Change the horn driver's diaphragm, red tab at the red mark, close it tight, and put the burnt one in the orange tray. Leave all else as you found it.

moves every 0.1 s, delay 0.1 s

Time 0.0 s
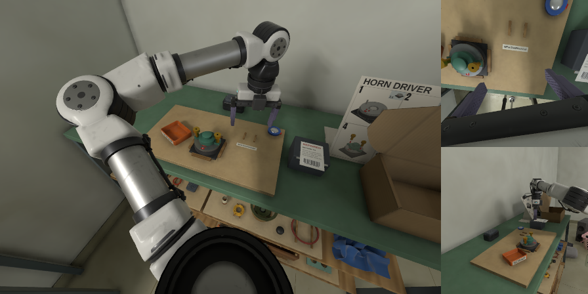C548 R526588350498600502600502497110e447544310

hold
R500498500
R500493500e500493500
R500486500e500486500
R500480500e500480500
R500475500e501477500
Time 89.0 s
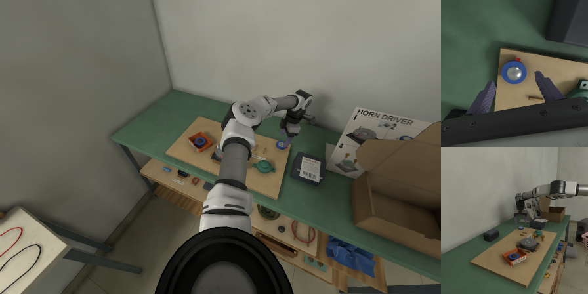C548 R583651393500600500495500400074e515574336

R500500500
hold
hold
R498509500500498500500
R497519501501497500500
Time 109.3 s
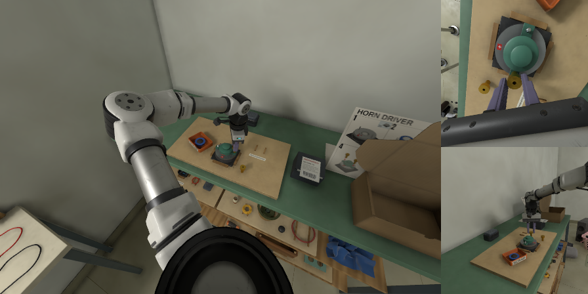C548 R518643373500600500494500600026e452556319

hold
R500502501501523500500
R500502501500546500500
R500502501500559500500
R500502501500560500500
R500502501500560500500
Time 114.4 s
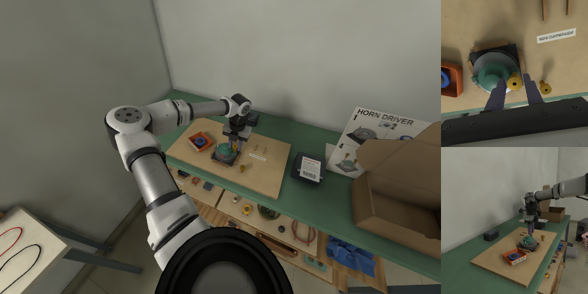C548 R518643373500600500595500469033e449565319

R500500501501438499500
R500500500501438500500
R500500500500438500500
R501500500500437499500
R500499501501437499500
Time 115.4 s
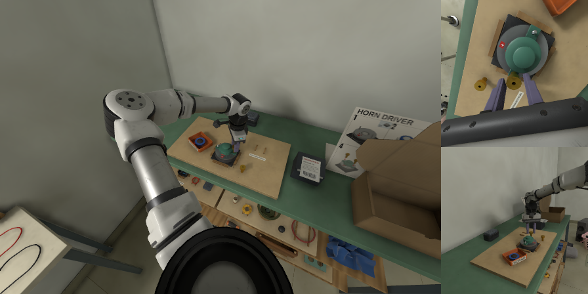C548 R518643373500600500480500598033e453555319

R500500500
hold
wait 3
R500500500500524500500e496508500
R500500500500549500500
R500500500500562501500
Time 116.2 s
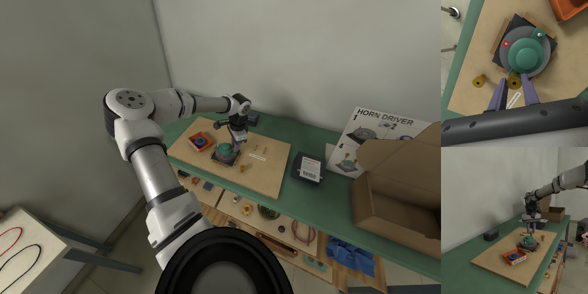C548 R518643373500600500478500598026e452555319

R500500500500562501500
R500500501500562500500
R500500501499562500500
R500500501499563501500
R500501500500563501500
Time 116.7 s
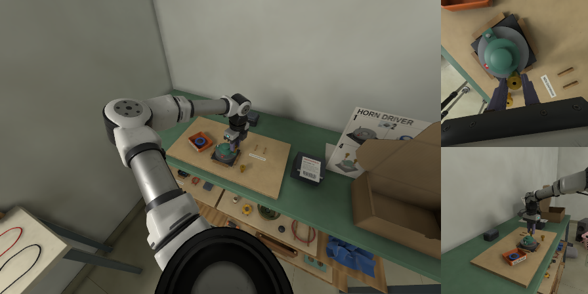C548 R518643373500600500577500564026e450561319

R500501500500562500500
R500501500499562500500
R500501500499562500500
R500501500499563501500
R500501500499563501500
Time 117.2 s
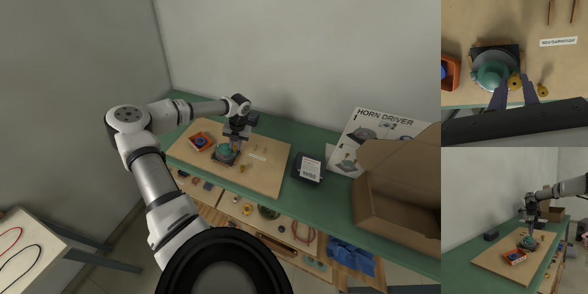C548 R518643373500600500592500460026e449565319

R500501500499562501500
R500501500500562500500
R500501500500562500500
R500501500499563500500
R500501500499563501500
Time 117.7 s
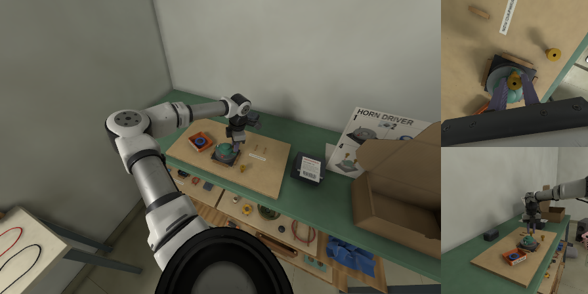C548 R518643373500600500505500400026e448568319

R500501500500562501500
R500501500500562501500
R500501500499563501500
R500501500499563501500
R500501500499562501500e500508501
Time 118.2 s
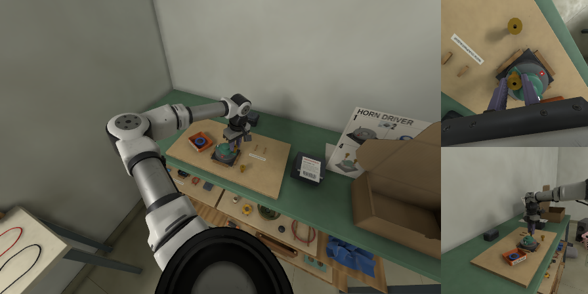C548 R518643373500600501413500451026e448570319

R500501500499562501500
R500501500499562501500
R500501500499559501510
R500501500500538501508
R500501500500515500500
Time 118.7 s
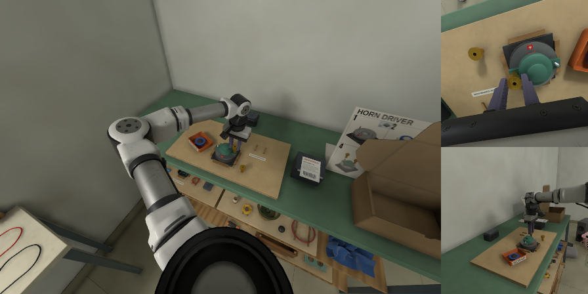C548 R518643373500600500416500555026e447573319

hold
R500500500500496500500
R500500500500476500500
R500500500500453500500
R500500500500440500500
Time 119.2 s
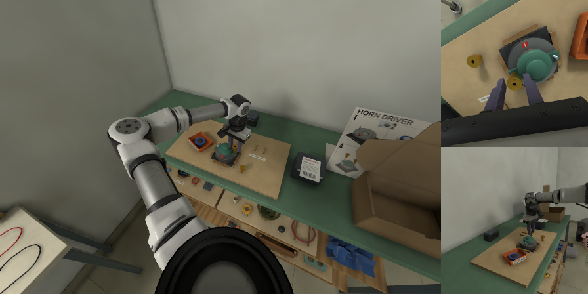C548 R518644373500600500417500555034e447573319

R500500500501438500500
R500500500501438500500
R500500500500437500500
R500499500500437499500
R500499500501438499500
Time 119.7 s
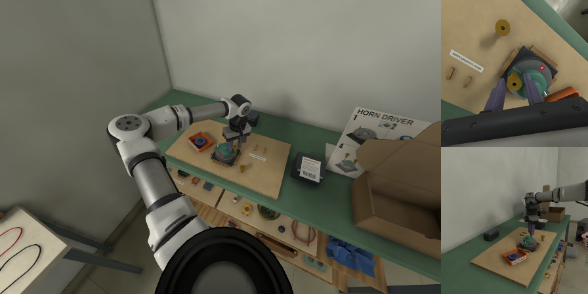C548 R518644373500600500412500452034e448570319

R500500500501438500500
R500500500500438500500
R500500501500437499500
R500500500501437499500e499498499
R500500500501438500500
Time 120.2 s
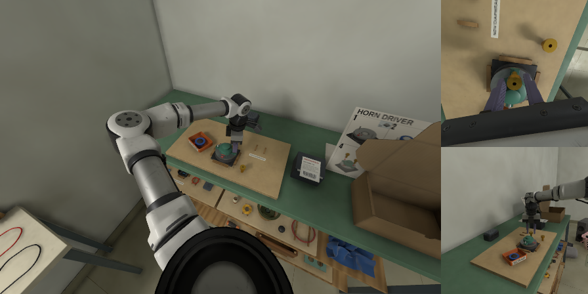C548 R518643373500600500503500400034e448568319

R500500500501438500500
R500500500500438500500
R500500500500438499500
R500500500501438499500
R500500500501437500500
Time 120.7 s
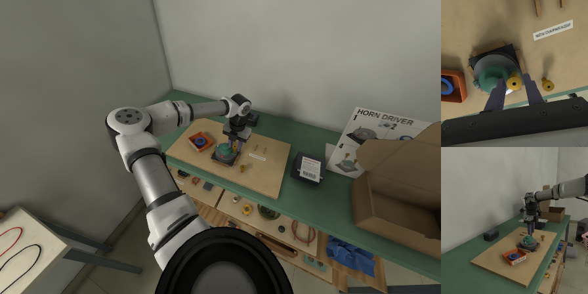C548 R518644373500600500591500458034e449566319

R500500500501437500500
R500499501501438500500
R500500500500438499500
R500500500500438499500
R500500500501438500500
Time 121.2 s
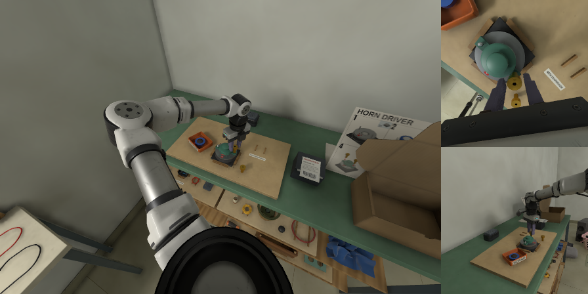C548 R518644373500600500578500563034e450561319

R500499500501438500500
R501500500500437499500
R500500500500441499487
R500500500500462500500
R500499500500485500500
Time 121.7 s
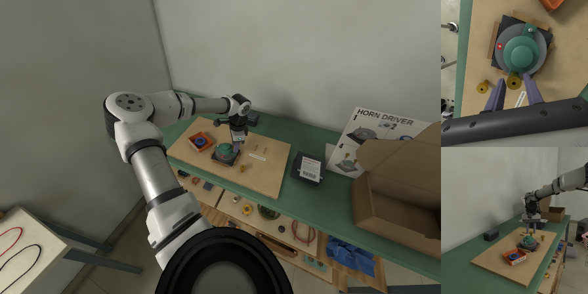C548 R518644373500600500480500598034e452556319

hold
hold
hold
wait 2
R500500500500525500500e496508500
R500500500500549500500
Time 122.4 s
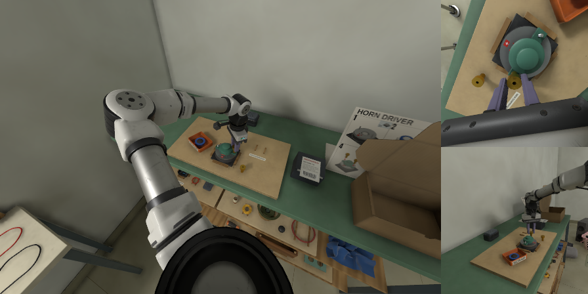C548 R518644373500600500467500594026e453555319

R500500500500561501500
R499500500500562501500
R499500500499563501500
R500501500499563501500
R500501501499562501500
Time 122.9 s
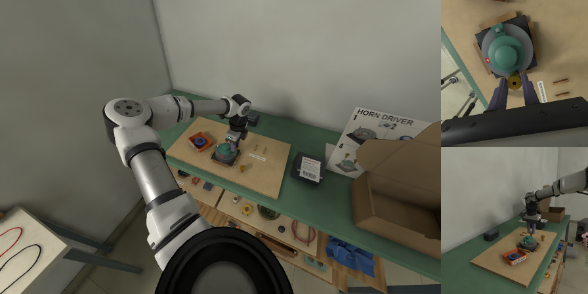C548 R518644373500600500561500579026e450560319

R500501501499562501500
R500501501499562501500
R500501501500563500500
R500501501500563500500
R500501501500563500500
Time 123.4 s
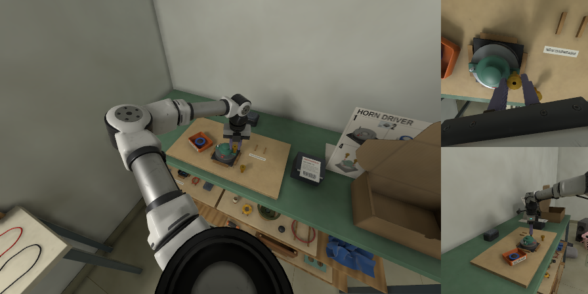C548 R518644373500600500598500481026e449564319

R500501501500562501500
R500501500499562501500
R500501500499562501500
R501501500499563500500
R501501500499563500500
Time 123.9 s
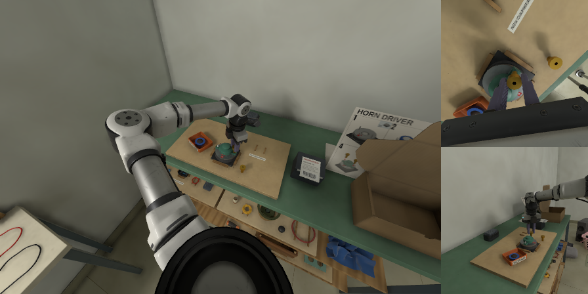C548 R518644373500600500527500404026e448567319

R501501500499563500500
R500501500499562500500
R500501500499562501500
R500501500499563501500e500508501
R500501499499563501500
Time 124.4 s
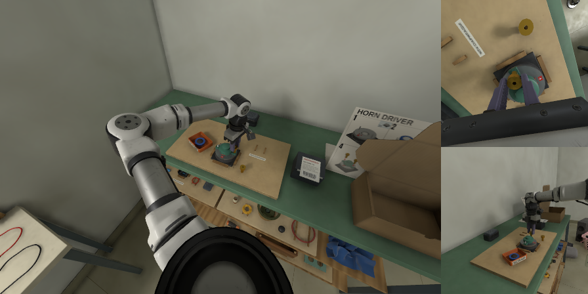C548 R518644374500600500425501433026e448570319

R500501499499562501500
R500501499499562501500
R500501499499563501500
R500501499499559501510
R500501499499538501508
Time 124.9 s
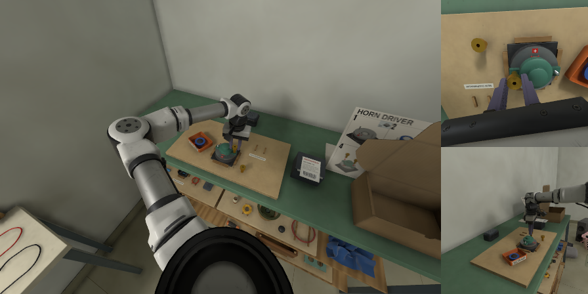C548 R518644374501600500407500537026e447573319

R500501499500515501500
hold
R500500500500496500500
R500500500500475500500
R500500500500453500500
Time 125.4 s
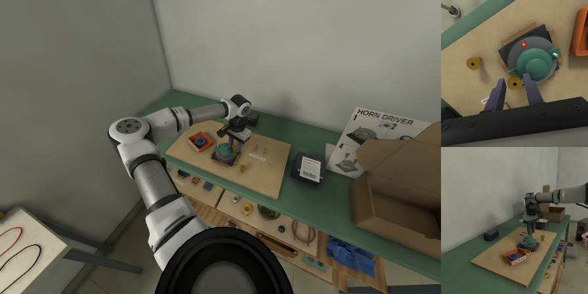C548 R518644373500600500424500565034e447573319

R500500500500440500500
R500500501501438500500
R500500501501438500500
R500499500501438499500
R499499500500437499500
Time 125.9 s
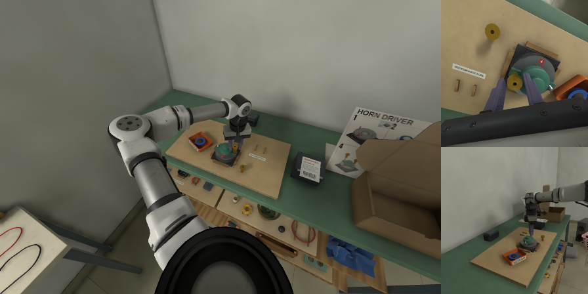C548 R518644373499600500404500473034e448571319

R499500500500437499500
R500500500501438500500e500500500
R501500500501438500500
R500500500501438499500
R500500500500437499500
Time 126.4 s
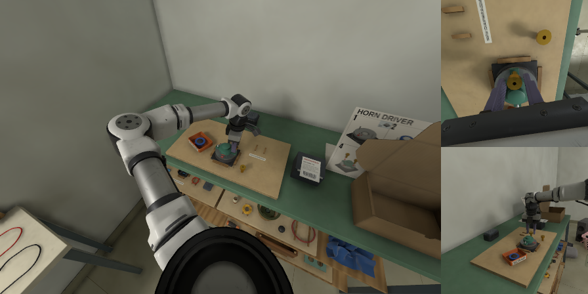C548 R518644373500600500481500402034e448570319

R500500500500437499500
R500500500501438500500
R500500500501438500500
R500500500500438500500
R500500500500438499500
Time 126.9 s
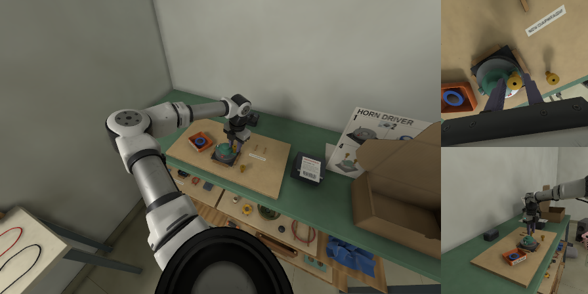C548 R518644373500600500572501431034e448567319

R500500500501438500500
R500500500501437500500
R500500500501437499500
R500500500501438499500
R500499500500438500500
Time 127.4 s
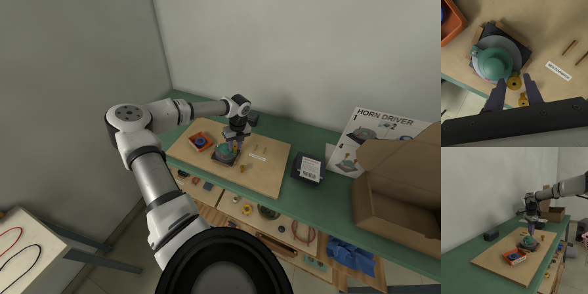C548 R518644373500600500590500544034e449563319

R501499500500438500500
R500500500500438499500
R500500500501438499500
R500500500501441500487
R500499500500462500500
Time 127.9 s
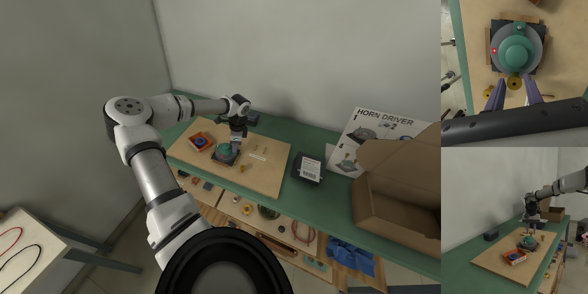C548 R518644373500600500501500600034e451558319

R500500500500485500500
hold
R500500500500500500500
hold
hold
R500500500500525500500
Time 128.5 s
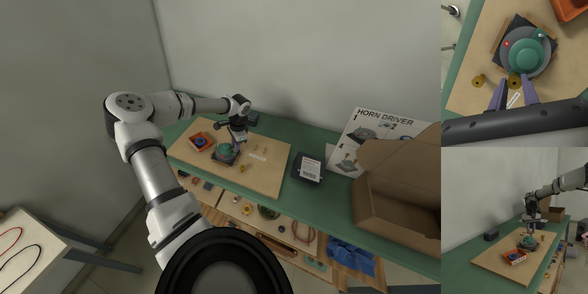C548 R518644373500600500468500595026e452556319

R500501500499549500500
R500501500499562500500
R499501500499562501500
R499501500500562501500
R500501500500562501500
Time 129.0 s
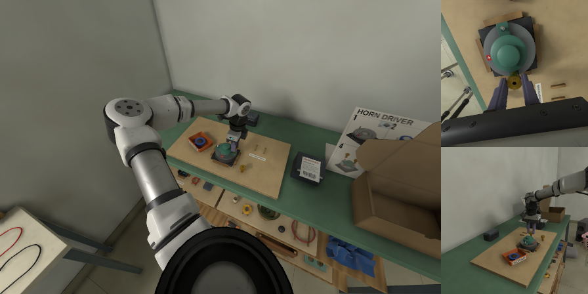C548 R518644373500600500553500585026e450560319

R500501500499563501500
R500501501499563501500
R500501501499563500500
R500501501500562500500
R500501501500562500500
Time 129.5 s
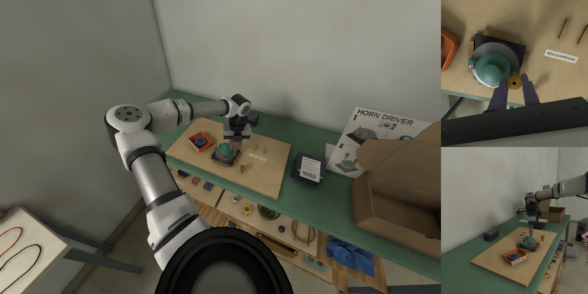C548 R518644373500600500600500490026e449564319

R500501501500562501500
R500501501500563501500e499510501
R500501500500563501500
R500501500499563500500
R500501500499562500500
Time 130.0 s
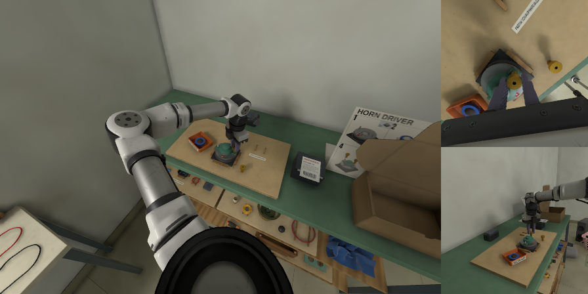C548 R518644373500600500536500407026e448568319

R500501500499562501500
R500501500499562501500
R501501500499563501500
R501501500499563500500
R500501500499563500500
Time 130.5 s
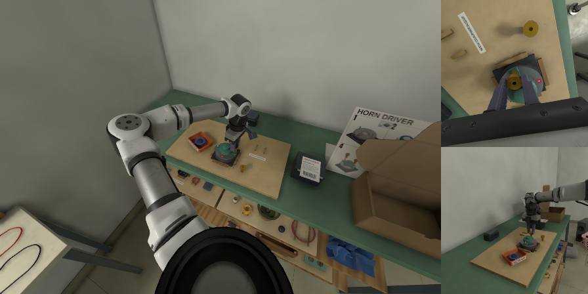C548 R518644374500600500432500426026e448570319

R500501499499562500500
R500501499499562501500
R500501499499563501500
R500501499499563501500
R500501499499558501510
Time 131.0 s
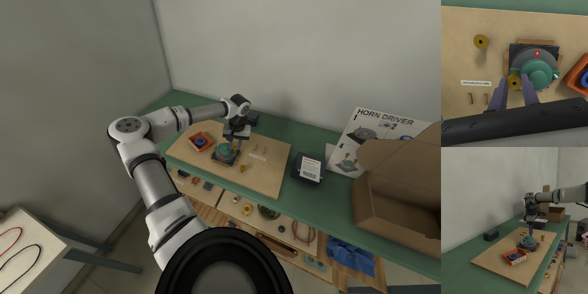C548 R518644374501600500404500528026e447572319

R500501499500538501508
hold
hold
R500500500500496500500
R500500500500476500500
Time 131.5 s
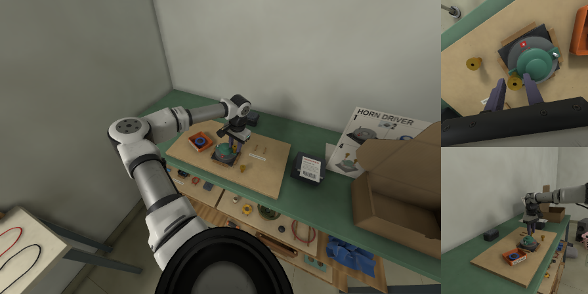C548 R518644373500600501425500566034e447573319

R500500501500453500500
R500500501500440500500
R500500500500437500500
R500500500501437500500e500500500
R500500500501438500500
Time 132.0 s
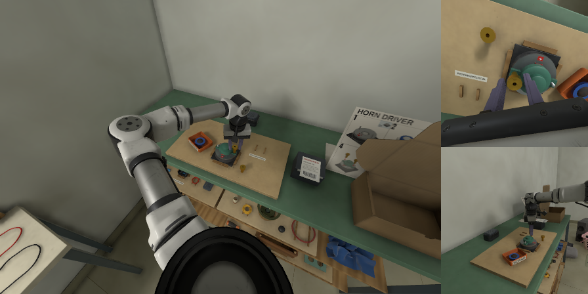C548 R518644373500600500400500496034e448571319

R500500500501438499500
R500500500501438499500
R500499500500438499500
R500499500500438500500
R500500500500437500500
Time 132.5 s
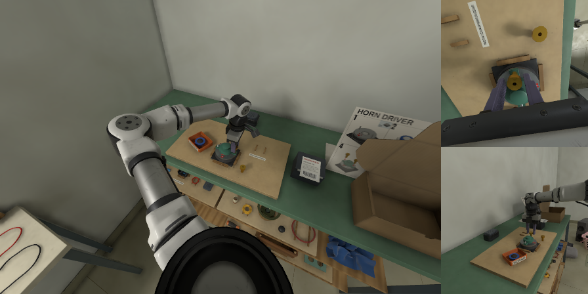C548 R518644373500600500469500405034e448570319

R500500500501437500500
R499500500501438499500
R500500500501438499500
R500500500500438500500
R501500500500438500500
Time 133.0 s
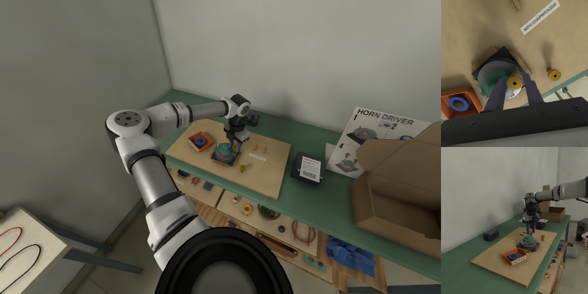C548 R518644373500600500572500430034e448567319

R500500500501437500500
R499500500501437500500
R500500500501438499500
R501500500501438499500
R500500500500438500500
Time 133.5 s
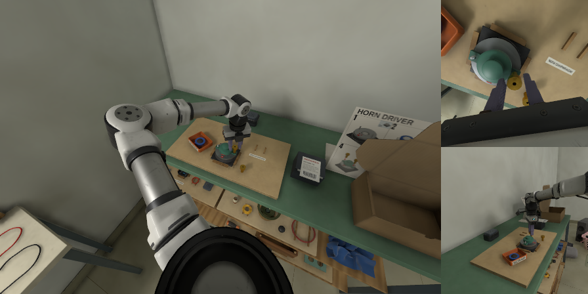C548 R518644373500600500594500533034e449564319

R500500500500438500500
R500500500501438499500e502494500
R500499500501437500500
R499499500500437500500
R500500501500442499481
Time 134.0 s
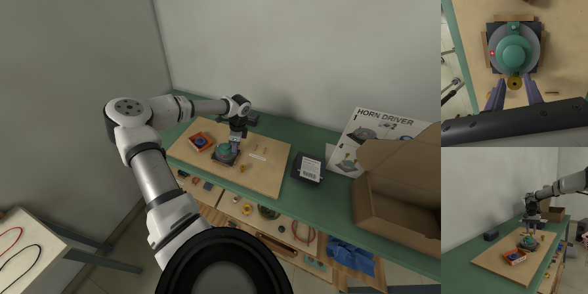C548 R518644373500600500512500599034e451560319

R500500500500463499500
R500500500500485500500
hold
hold
hold
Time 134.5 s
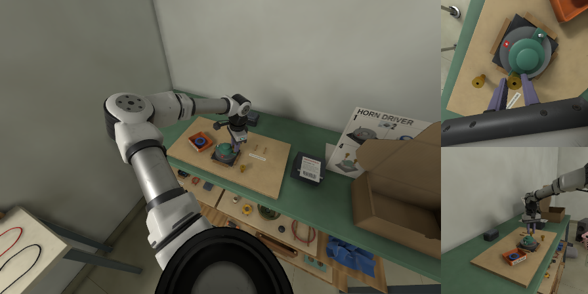C548 R518644373500600500469500595026e452557319

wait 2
R500500500500521500500
R500500500500542500500
R500501500500553500500
R500501500500554500500
R500501500500554501500
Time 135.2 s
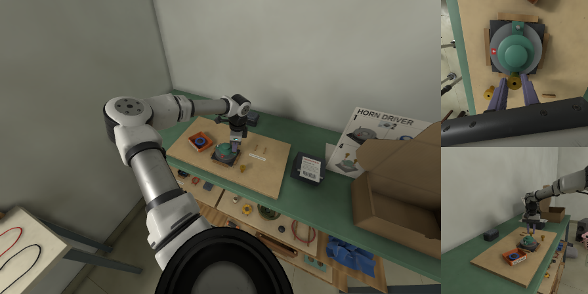C548 R518644373500600500525500597026e451559319

R500501500500554501500
R500501500500554501500
R500501500499553501500
R500501500499553501500
R500501500499551501500
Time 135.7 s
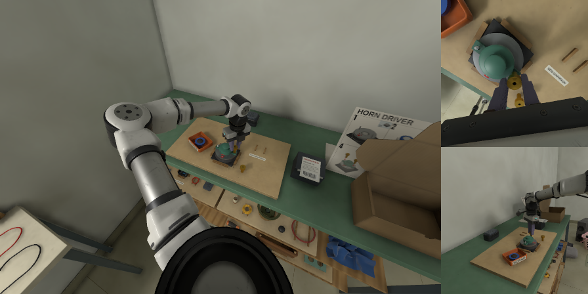C548 R518644373500600501590500545026e449563319

R500501500499540501500e499508501
R500501500499527501500
R500501500500519500500
R500501500500517500500
R500501500500517500500
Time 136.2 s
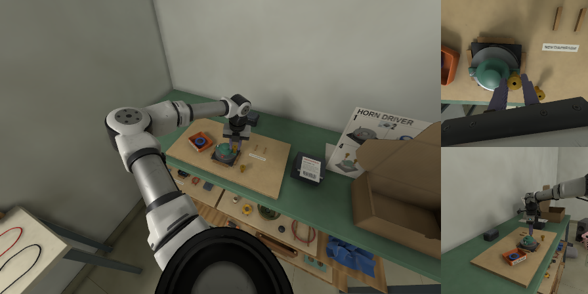C548 R518644373500600500598500479026e449566319

R500501500500517500500
R500501500500516501500
R500501500500516501500
R500501500500517500500
R500501500500517500500
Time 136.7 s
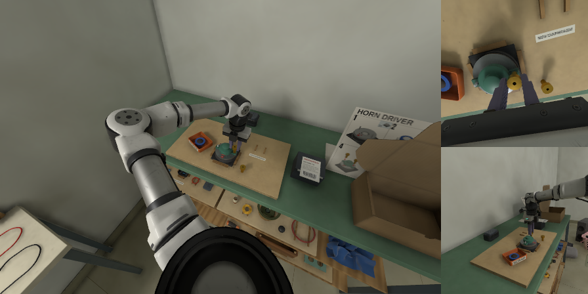C548 R518644373500600500587500451026e449567319

R500501500500517500500
R500501500500517501500
R500501500500517501500
R500501500500517500500
R500501500500517500500
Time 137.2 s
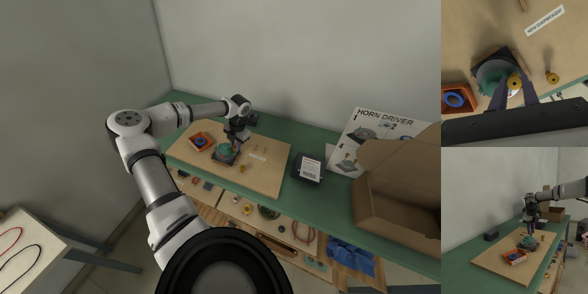C548 R518644373500600500569500427026e448567319

R500501500500517500500
R500501500500518500500
R500501500500518501500
R500501500500518501500
R500501500500517500500
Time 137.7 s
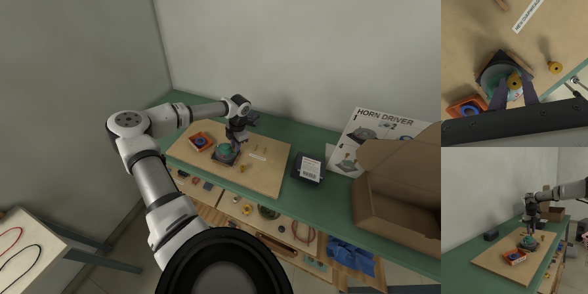C548 R518644373500600500544500410026e448568319

R500501500500513500500
R500500500500497500500
hold
hold
hold
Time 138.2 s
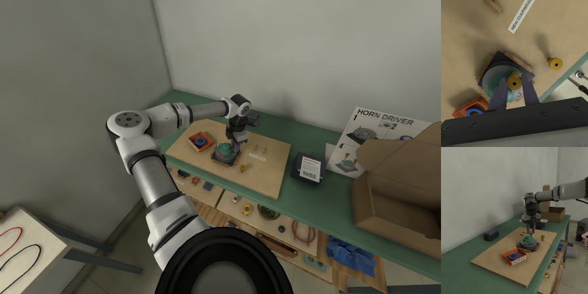C548 R518644373500600500538500407026e448568319

hold
R500500500500499500517
hold
hold
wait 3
R500498500
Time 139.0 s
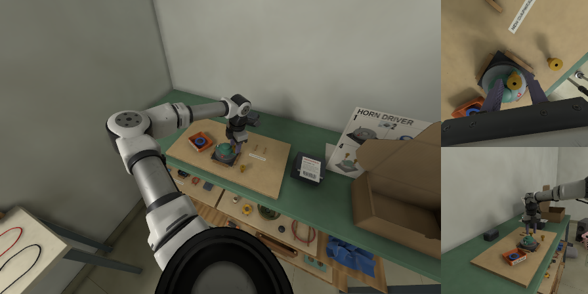C548 R518644373500600500539500408043e448568319

R500490500
R501482498500497500500
R504481490500487500500
R508487482500475500500
R512498473500462500500
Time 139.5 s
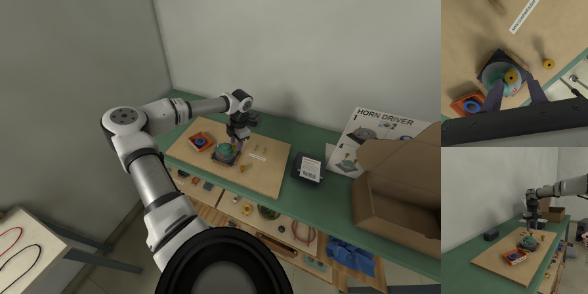C548 R519638371500600500549500413043e448565318

R515507467500453500500
R516513464501450500500
R515515466501454500500
R509518477500469500500
R504518490500485499500
